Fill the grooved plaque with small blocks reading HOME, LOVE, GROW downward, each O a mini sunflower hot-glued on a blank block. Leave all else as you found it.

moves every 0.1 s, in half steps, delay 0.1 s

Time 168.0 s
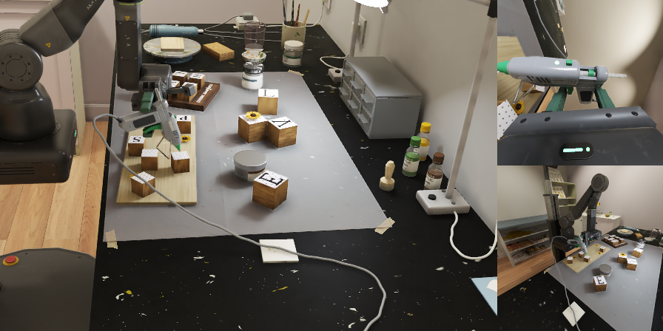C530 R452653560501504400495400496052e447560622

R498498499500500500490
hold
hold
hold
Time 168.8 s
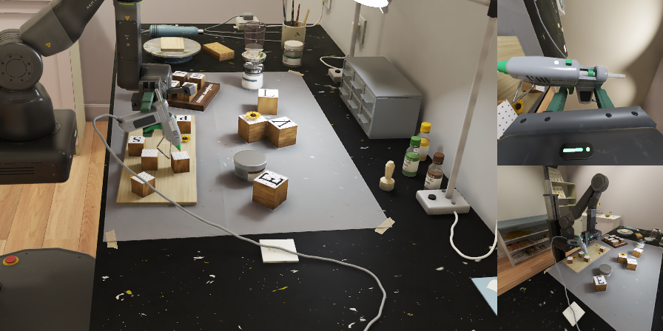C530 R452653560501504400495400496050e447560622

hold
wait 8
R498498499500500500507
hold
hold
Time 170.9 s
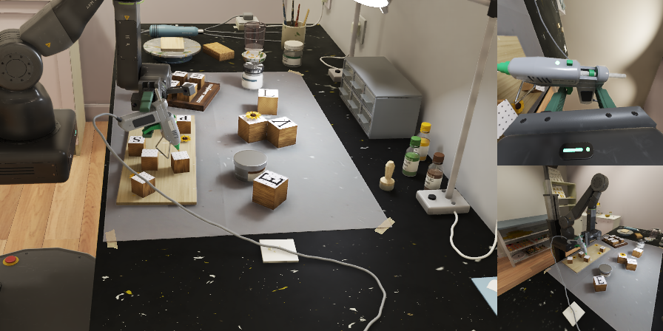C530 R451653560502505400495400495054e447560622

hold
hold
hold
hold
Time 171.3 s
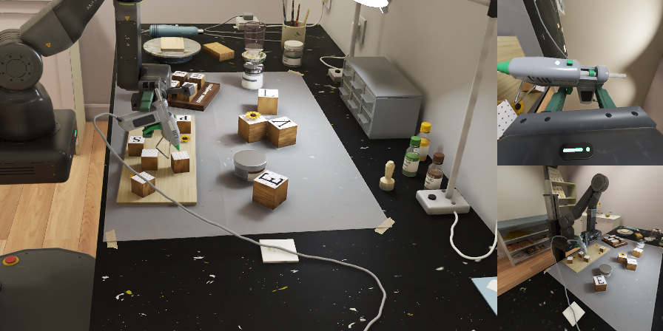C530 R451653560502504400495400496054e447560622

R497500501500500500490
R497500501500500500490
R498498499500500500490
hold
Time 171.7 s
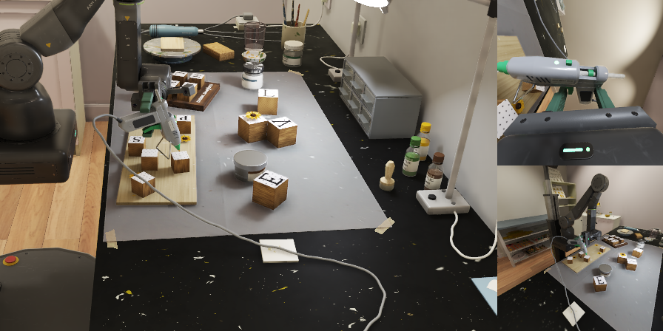C530 R451653560502504400495400496051e447560623

hold
hold
hold
hold
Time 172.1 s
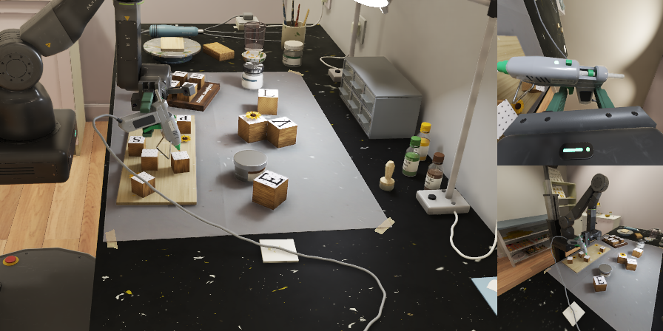C530 R451653560502504400495400496051e447560622

hold
hold
R498498499501500498507
hold
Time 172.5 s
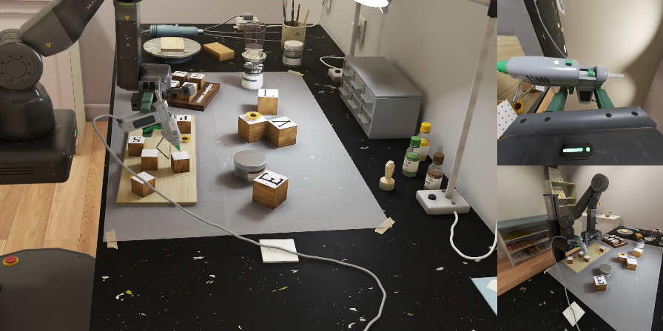C530 R451653560502504400495400496050e447560622

hold
R498500499500500500507
hold
R497498501500500500507
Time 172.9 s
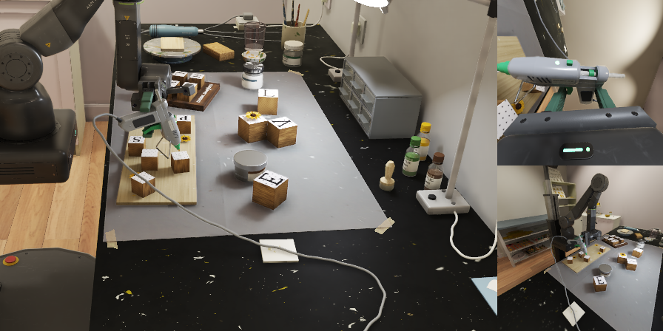C530 R451653560502504400495400496054e447560622

hold
R498498499
hold
hold
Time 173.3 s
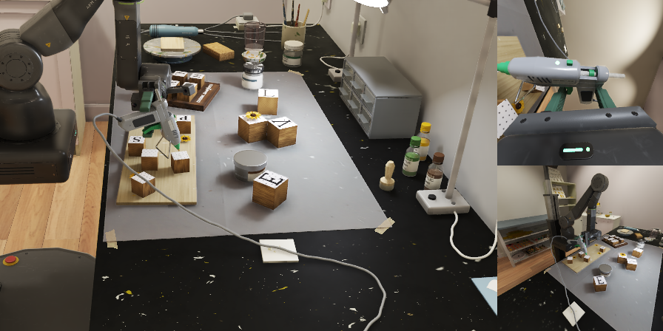C530 R451653560502504400495400495054e447560622

hold
R498498499500500500490
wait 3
R497498501498500499490
R497498501498500499490
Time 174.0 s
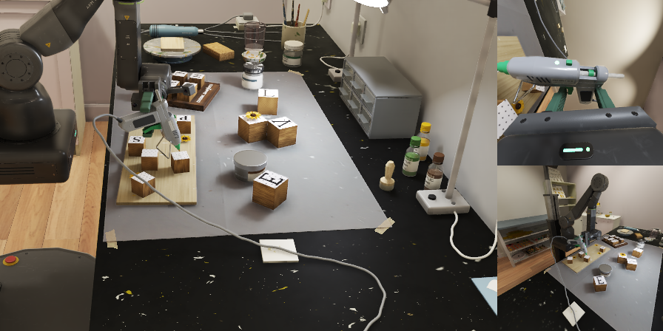C530 R452652560502504400495400496052e447560622

R498500499500500500490
hold
R498498499
hold
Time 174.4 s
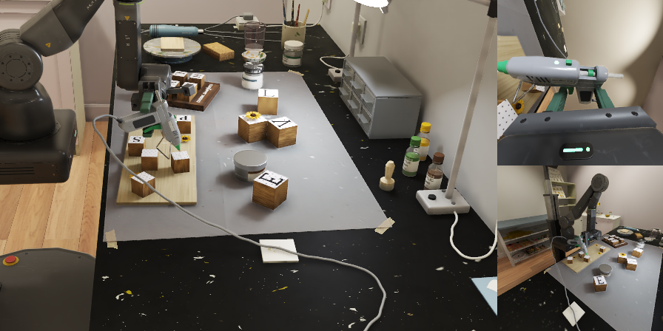C530 R451653560502504400495400496051e447560622

hold
hold
R501486492501500498506
R506472476
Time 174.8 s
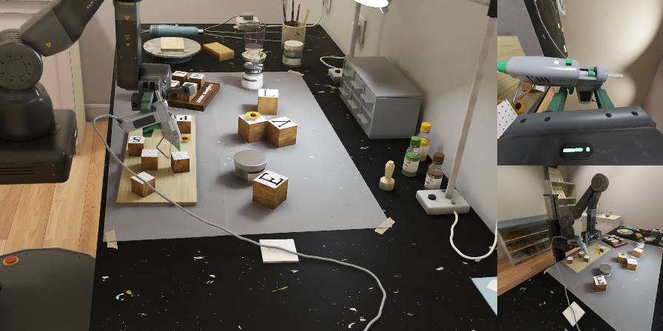C530 R452652560502504400495400496050e447560622

R515464446
R527466415
R532482403505502489506
R532498403510506478500
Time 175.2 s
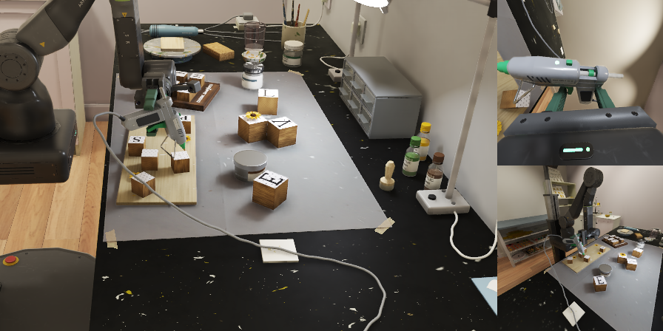C530 R456646546501505400493400495053e444554608

R532512403514506473506
R534518399515506472500
R535520397515506472500
R537522396517506472506
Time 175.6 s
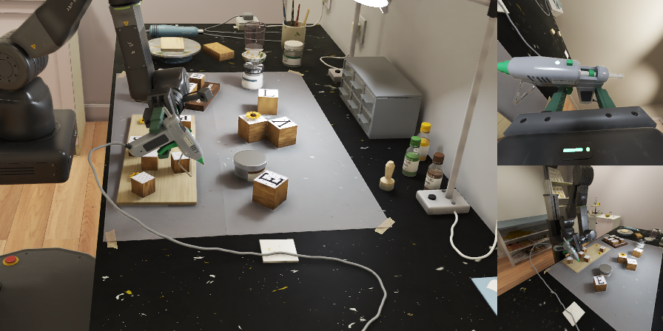C530 R464649524497515401474405486053e443552587

R536522398516506470500
R536522398516506470500
R536522398515506472500
R536522398515506472500
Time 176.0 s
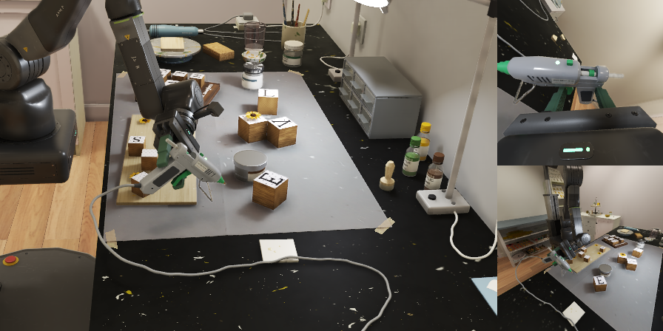C530 R472654501496527404454414477054e440554570

R538520399516506470500
R537522402515504472500
R531534420513504475500
R523548443511504481500
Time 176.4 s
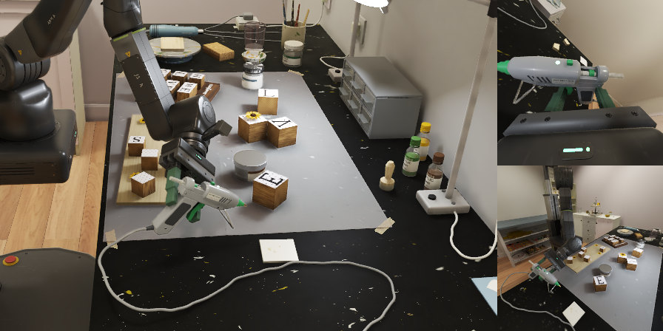C530 R479659479499538408436428471054e438558556

R513566471
R504580491
R500574500
R499558502
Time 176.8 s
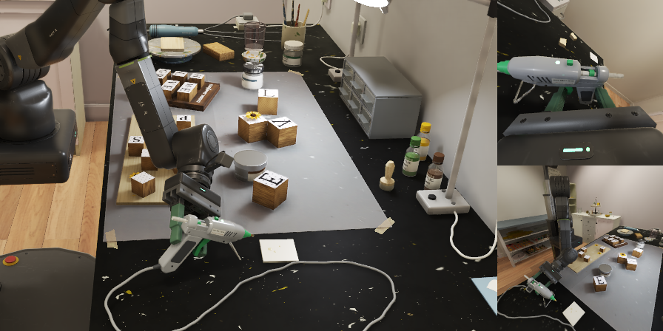C530 R482674473500542409432433470054e443568547

R498538504
R498524504501500498500
R499510502
R497504501501500498512
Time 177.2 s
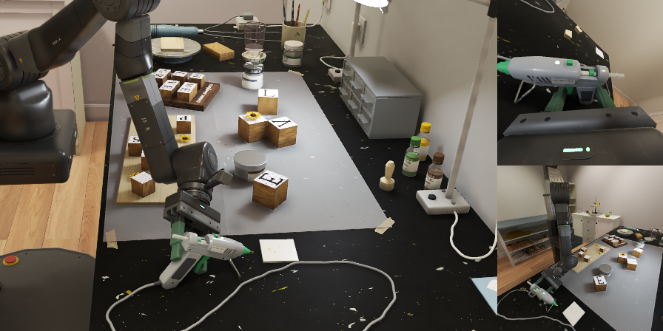C530 R482682474500541409432433470054e447576544

hold
hold
hold
hold
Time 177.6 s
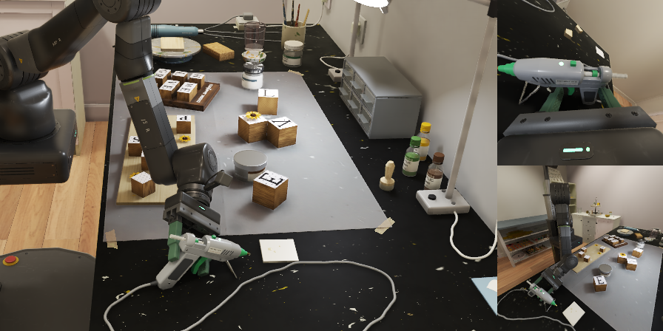C530 R482683474500541409431434470066e447576544

R499496502
hold
hold
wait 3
R498496504
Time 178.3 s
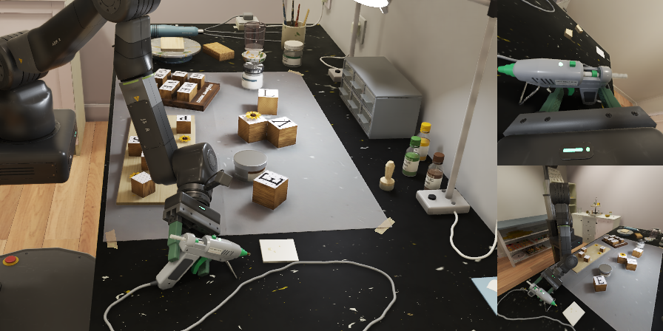C530 R482683473500542409431434469066e447576544

hold
hold
hold
R496494500500500500510
R494492499
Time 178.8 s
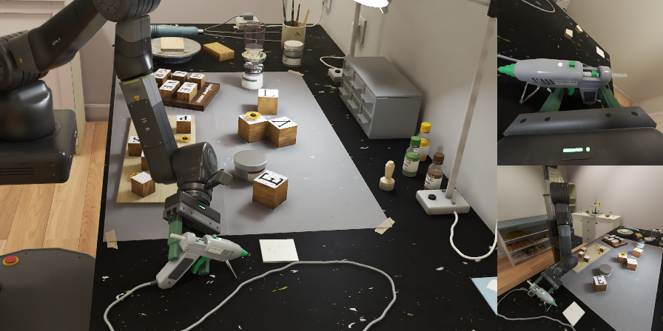C530 R482682474500542409431434469066e447576544

hold
R497494503
R498490519
R499482537
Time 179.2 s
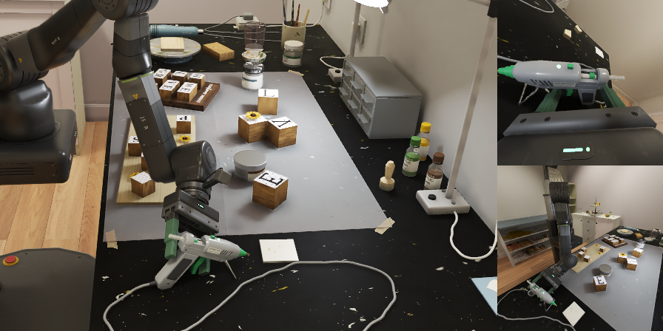C530 R481681474500542409431434469076e446575544

R499476548
R497472551
R497460547
R497446540500500500466
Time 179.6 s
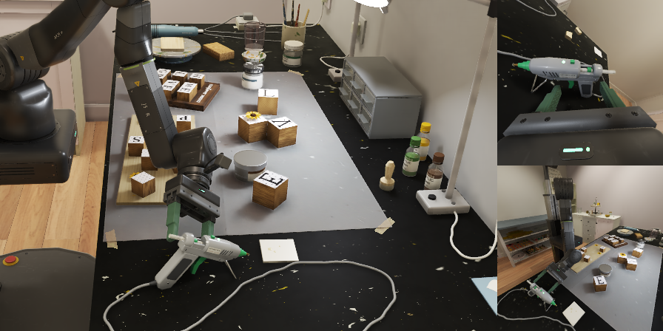C530 R481677483500542409431434469076e447570551

R490434542505504504500
R479432552511508505500
R460460574526518510500
R443494595542526514500
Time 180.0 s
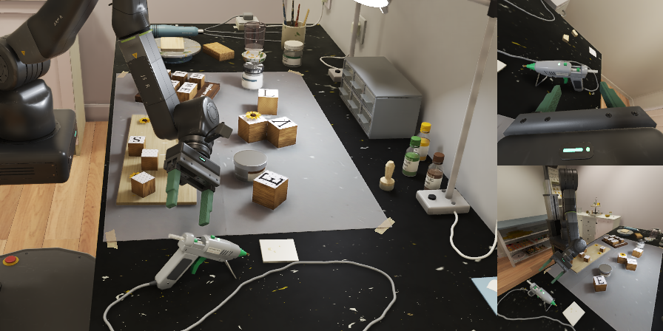C530 R479664493497546411432434468073e441558562

R439512609553524513500
R437514612558520508500
R439514613558516502500
R441514614559512495500
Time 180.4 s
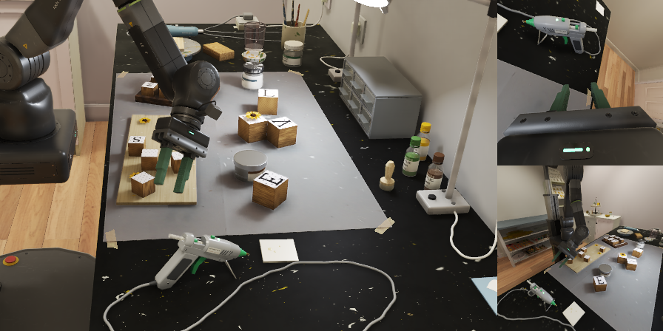C530 R467665514480573435431442457042e434547576

R443512615559508489500
R445510614558504482500
R448508613554502476500
R452510608550502472500
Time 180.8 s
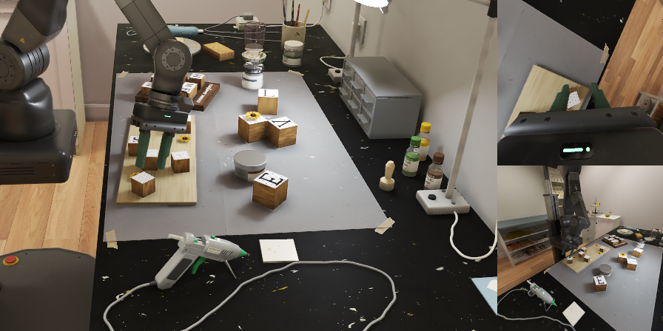C530 R455667539484595472425470441042e420537583

R461522588536502479500
R470536563521502487500
R480540541511500494500
R485536524
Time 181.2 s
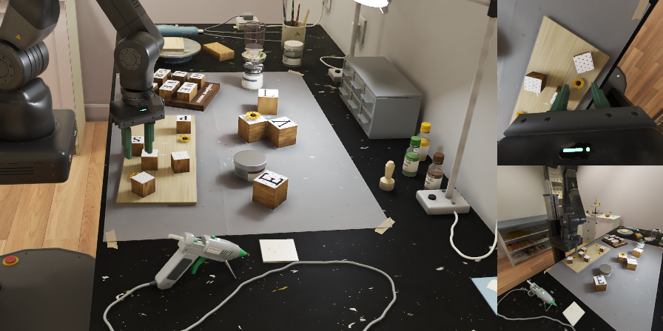C530 R447672558499600498422498438042e411533586

R490524513
R495510507
R498502504
hold
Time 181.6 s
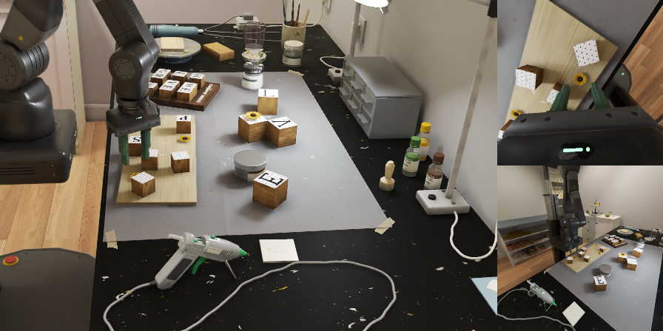C530 R445678561500600500422500437042e415534585

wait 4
R498500499
R498502499
hold
hold
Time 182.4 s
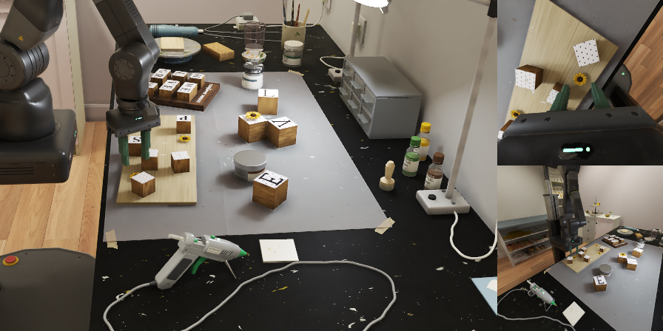C530 R445678561500600500422500437042e416535585

hold
R501516498
R502534496
R501542498
R500540500
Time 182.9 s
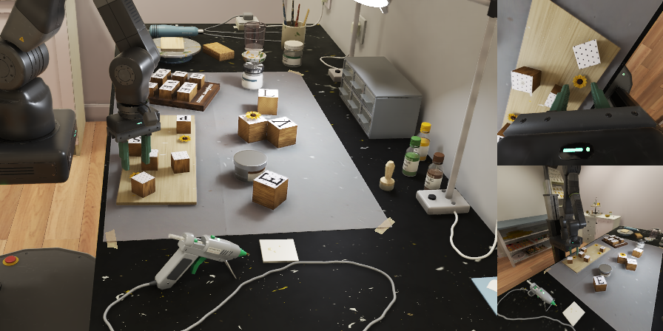C530 R445682561500600500422500437042e420537584

R499532502
R499520502
R497508501
hold
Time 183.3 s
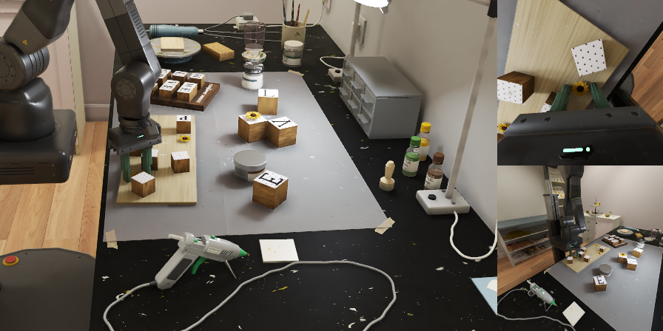C530 R445689561500600500422500437042e428542582

hold
R500500500500500500490
hold
hold
hold
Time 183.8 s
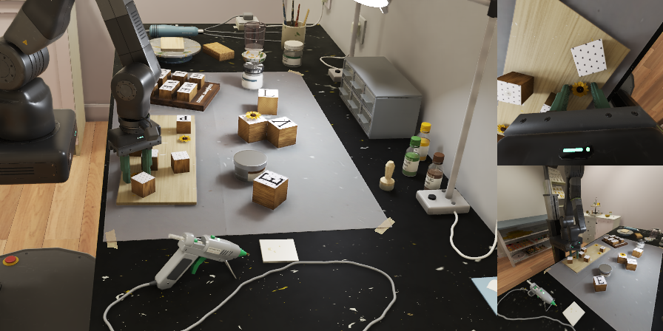C530 R445689561500600500422500437037e428542582

R499498502500500500497
R499496502
R499494502
R497492501
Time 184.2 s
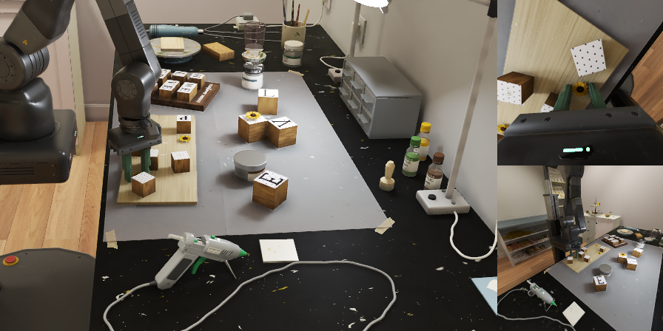C530 R445689561500600500422500437033e428542582

R498488499
R498476499
R499466502
R499476502
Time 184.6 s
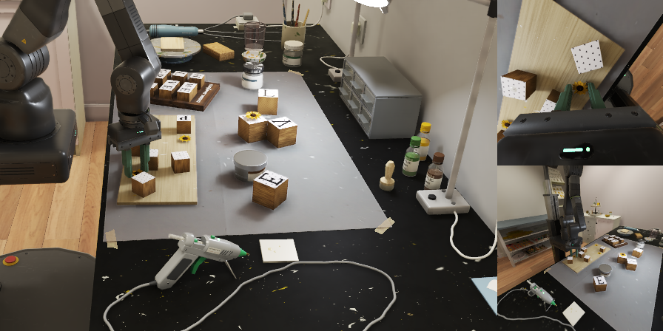C530 R445685561500600500422500437031e425539583

hold
hold
R508488506500498500500
R522472514500494500500
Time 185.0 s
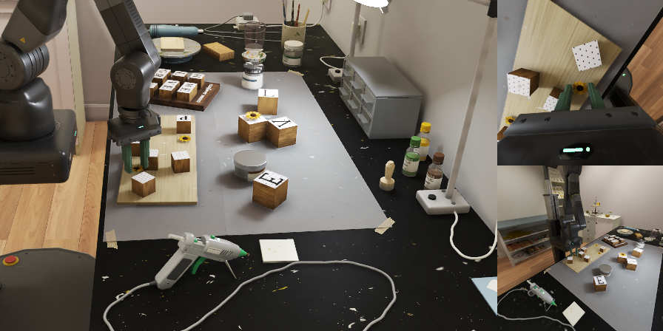C530 R445683561500600500422500437031e421538584

R552448530500486500500
R580432542500480500500
R590444549500476500500
R583468545500478500500
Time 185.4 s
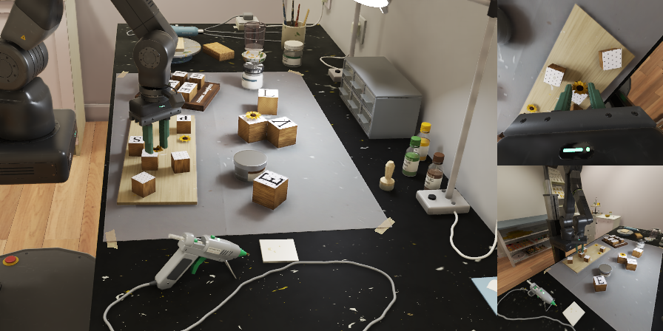C530 R459671568500600500430500429031e415534589

R557496530500486500500
R528514515501492498500
R509520504
R500518500
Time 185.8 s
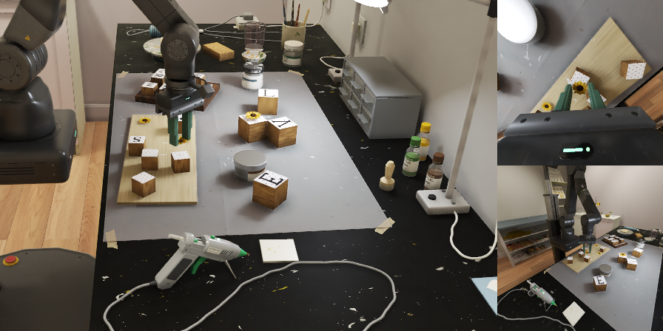C530 R469671574500600500437500422031e420536593

R497510501
R497502501
hold
R498500499
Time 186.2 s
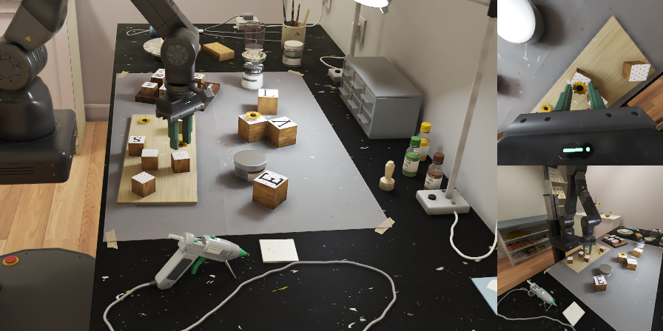C530 R469673574500600500437500422031e422537593

hold
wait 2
R499508502
R499518502
R497522501
